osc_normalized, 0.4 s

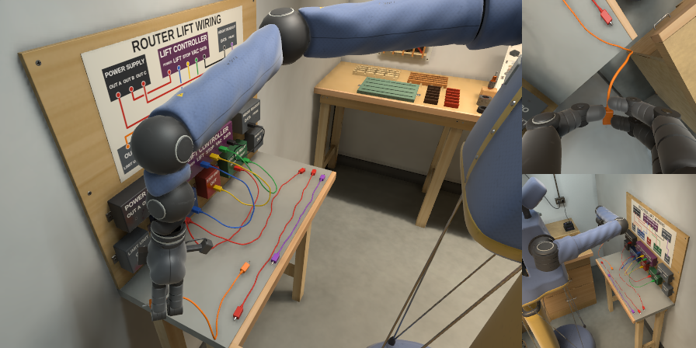R 681 399 163, 16 14 -98, -68 73 -1, 5, tips 0 -17 160, 15 7 162, -15 14 162. Base. Camera 332 683 768, 33 -74 -58, -91 -41 0

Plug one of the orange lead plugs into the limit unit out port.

[0.139, -0.234, -0.152, 0.001, 0.005, -0.434, 1.00, 0.000, 0.000, 0.000, 0.000, 0.000, 0.000, 0.000, 0.000, 0.000, 0.000, 0.000, 0.000]
